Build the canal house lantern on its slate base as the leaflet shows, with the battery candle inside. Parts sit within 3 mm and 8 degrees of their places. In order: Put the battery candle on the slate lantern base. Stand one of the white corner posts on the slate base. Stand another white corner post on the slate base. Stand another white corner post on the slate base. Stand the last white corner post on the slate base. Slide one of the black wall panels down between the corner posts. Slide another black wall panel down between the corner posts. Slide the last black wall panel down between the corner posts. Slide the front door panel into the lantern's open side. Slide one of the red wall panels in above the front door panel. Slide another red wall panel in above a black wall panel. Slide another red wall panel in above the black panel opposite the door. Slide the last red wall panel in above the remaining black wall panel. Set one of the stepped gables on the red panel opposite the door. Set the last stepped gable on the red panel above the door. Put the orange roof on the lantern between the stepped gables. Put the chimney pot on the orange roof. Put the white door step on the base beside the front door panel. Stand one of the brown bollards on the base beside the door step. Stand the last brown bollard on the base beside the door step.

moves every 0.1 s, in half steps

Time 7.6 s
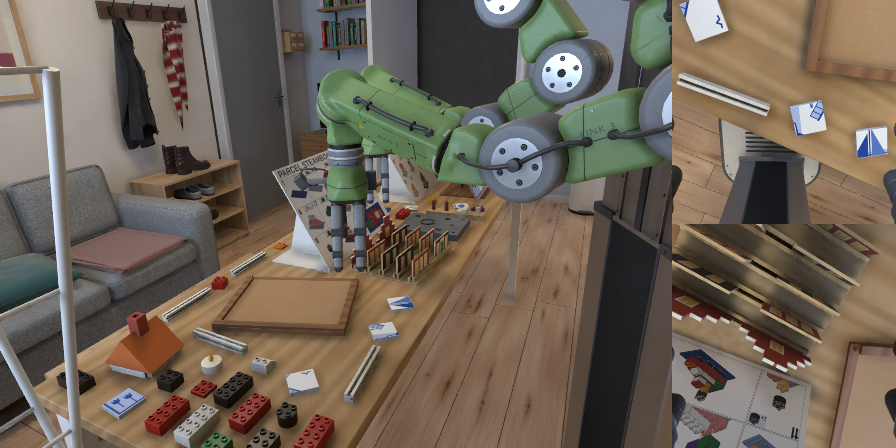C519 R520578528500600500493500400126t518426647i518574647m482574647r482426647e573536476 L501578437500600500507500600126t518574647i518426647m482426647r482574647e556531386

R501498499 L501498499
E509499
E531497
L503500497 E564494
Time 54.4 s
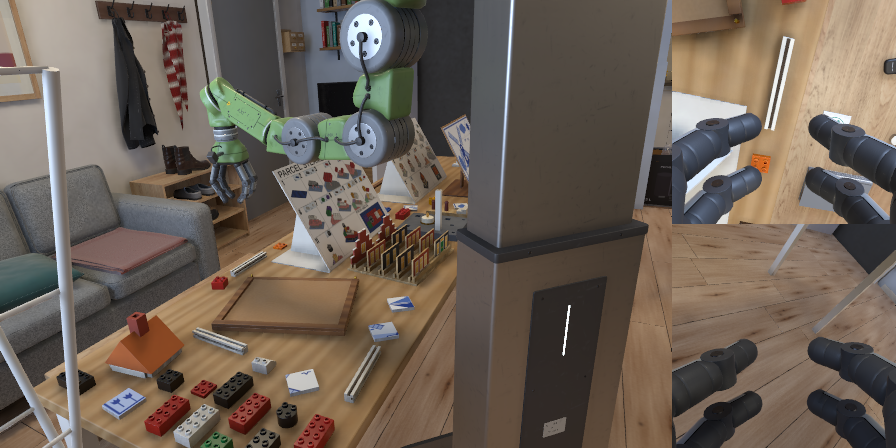C519 R638661554496542591579445528029t518477647i518522647m482522647r482478647e610565482 L426582535501600502406500533027t519522647i518478647m482478646r482522646e484536488

L465614434489526504500
L473618443491522505500
L481612452493518505500
L488596463493512505500
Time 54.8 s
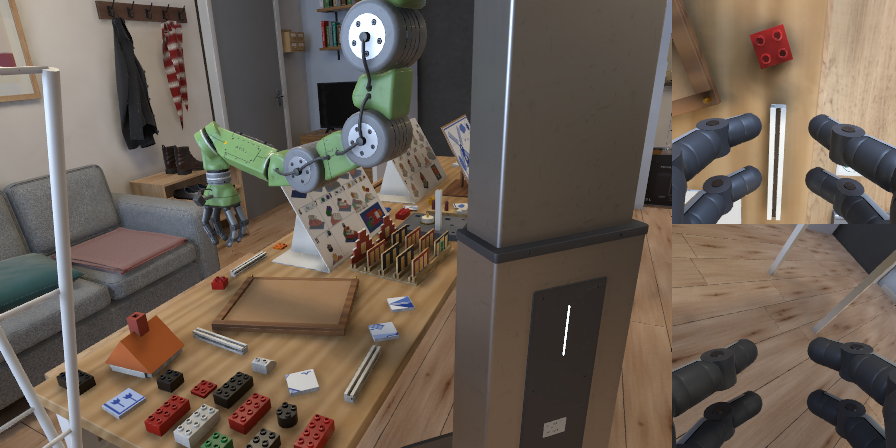C519 R638661554496542591579445528029t518477647i518522647m482522647r482478647e610565482 L420606523499600495412501547027t519522647i518478647m482478646r482522646e484550483

L494570478496508505500
L497544490
L501520496
hold
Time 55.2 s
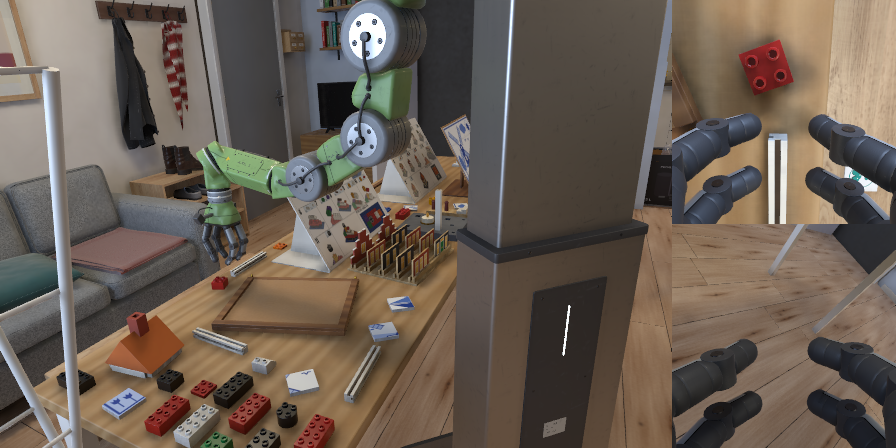C519 R638661554496542591579445528029t518477647i518522647m482522647r482478647e610565482 L420615521497600494413500549027t519522647i518478647m482478646r482522646e485554481

L503498500
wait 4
L503498500
hold
hold
hold
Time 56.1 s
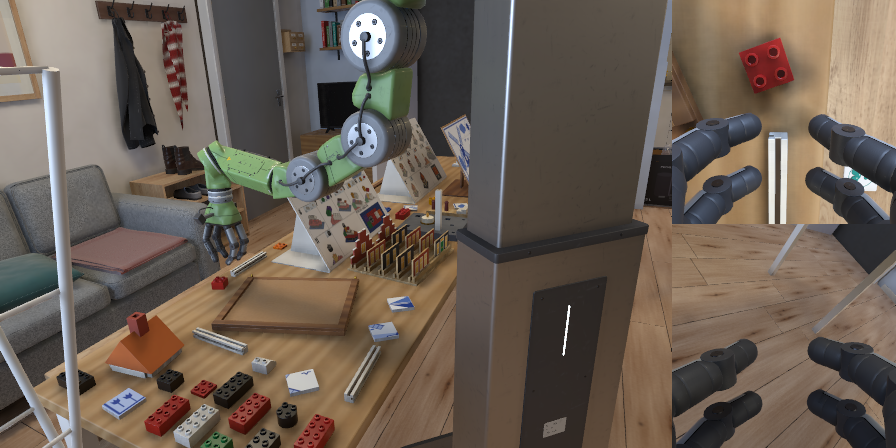C519 R638661554496542591579445528029t518477647i518522647m482522647r482478647e610565482 L420614522497600494413500549027t519522647i518478647m482478646r482522646e485555481

L504508498
L505520497
L505530497500498500500
L505532497
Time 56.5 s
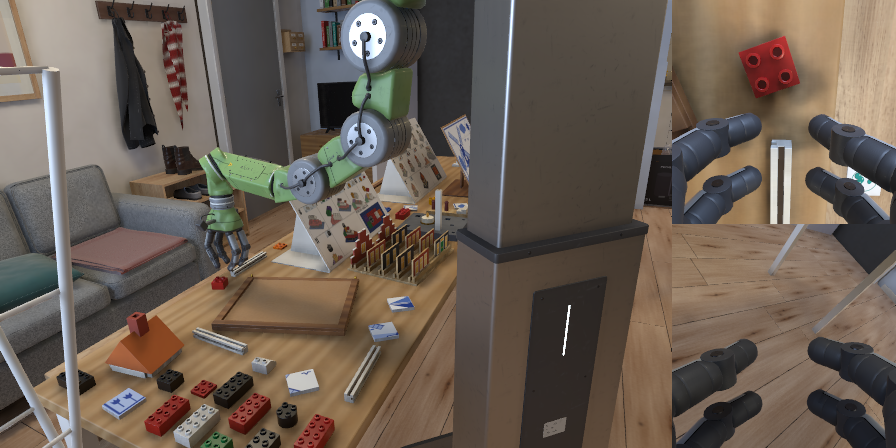C519 R638661554496542591579445528029t518477647i518522647m482522647r482478647e610565482 L420620521497600494412500548027t519522647i518478647m482478646r482522646e486556481

L504530498
L502526497
L501520496
L502514497
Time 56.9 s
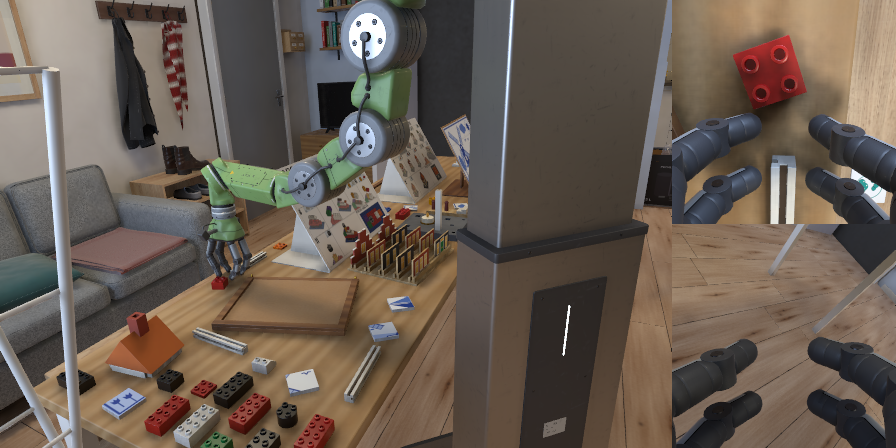C519 R638661554496542591579445528029t518477647i518522647m482522647r482478647e610565482 L421625521497600494412500548027t519522647i518478647m482478646r482522646e486557481

L501506498
hold
hold
Lt500497500i500503500m500502500r500498500
Lt500494500i500505500m500504500r500495500
